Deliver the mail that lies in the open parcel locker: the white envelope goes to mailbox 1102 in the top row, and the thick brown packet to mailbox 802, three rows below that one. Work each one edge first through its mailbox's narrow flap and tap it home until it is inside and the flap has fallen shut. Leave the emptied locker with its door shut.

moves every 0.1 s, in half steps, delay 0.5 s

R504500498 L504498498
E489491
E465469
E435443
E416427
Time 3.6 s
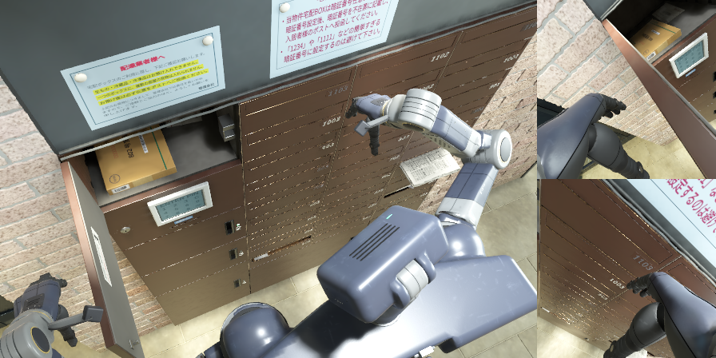C560 R559729416500600500460500592096t515488623i521606624m504606625r487607622l472604602e630726403 L406729308500600500540500409096t515512623i521394624m504394625r487393622l472396602e438742250

E418429
E442450
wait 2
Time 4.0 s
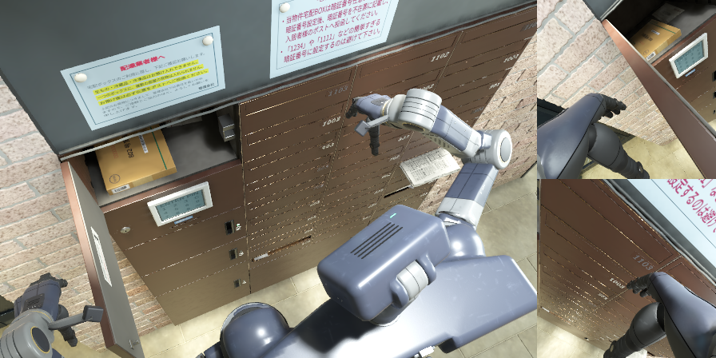C560 R559729416500600500460500592096t515488623i521606624m504606625r487607622l472604602e630726403 L407729308500600500540500409096t515512623i521394624m504394625r487393622l472396602e438742250

hold
hold
hold
hold
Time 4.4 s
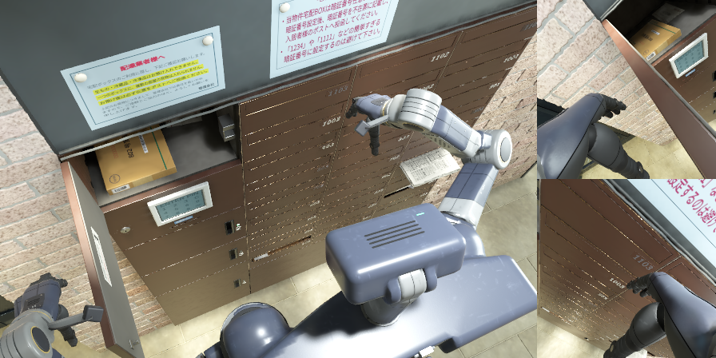C560 R559729416500600500460500592096t515488623i521606624m504606625r487607622l472604602e630727403 L407729308500600500540500409096t515512623i521394624m504394625r487393622l472396602e438742250

L517458505515500506500t500498501i500502501m500502500r500503500l500502501
L534418512529500515500t500490501i500510501m500511500r500511500l500508504
L542406514532500518500t500489501i500511501m500512500r500512500l500508504
L542408512533500516500t500487500i500512500m500512500r500512500e501476496
L540408514533500516500t500488500i500511500m500512500r500512500l501505503
L540410514531498515500t500487500i500512500m500512500r500512500l501512503
